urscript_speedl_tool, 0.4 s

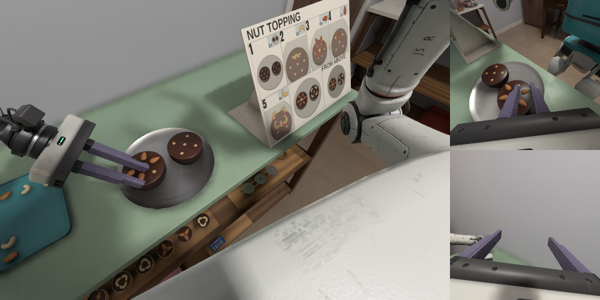R -28 15 331, -89 7 44, 44 -4 90, 128. L -190 385 221, 74 67 0, 0 0 -100, 29. Camera 444, 0 80 60, 100 0 0

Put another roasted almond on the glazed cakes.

speedl(in_tool([0.000, 0.000, 0.000, 0.00, 0.00, 0.00]), a=5) # right
rq_move(0) # right
speedl(in_tool([0.018, 0.004, -0.094, 0.12, 0.01, -0.11]), a=5) # left
rq_move(204) # left
